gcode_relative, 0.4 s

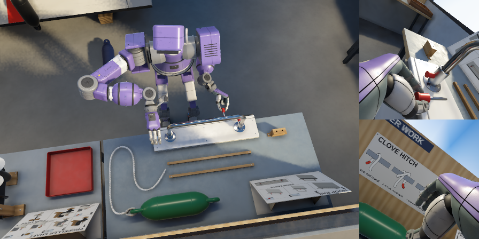R 500 -136 360, 57 0 -82, 82 0 57, 48, tips 15 15 124, 21 78 125, 4 78 125, -13 79 121. L 282 268 86, 89 -6 -46, 0 -99 14, 6, tips 17 -32 124, 17 -60 126, 7 -45 63, -10 -43 56. Base. Camera 943 -49 1689, -37 2 -93, 14 99 -3

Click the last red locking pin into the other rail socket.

T1 G91 G1 X0.0 Y0.0 Z0.0 A0.0 B0.0 C0.0 S48.0
T2 G91 G1 X0.0 Y0.0 Z0.0 A0.0 B0.0 C0.0 S0.0
M100 (base) -4.9 -59.0 0.0
